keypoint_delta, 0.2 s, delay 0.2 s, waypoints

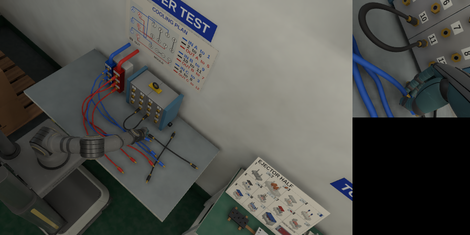R 75 1362 672, 23 97 -6, 38 -4 92, 7, tips 13 29 104, 18 46 106, 4 52 105. Base. Camera 1392, 17 84 51, 98 -19 0

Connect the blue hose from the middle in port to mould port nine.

R487471469502500507497501495t501514495i499489495m500494498 B500500500
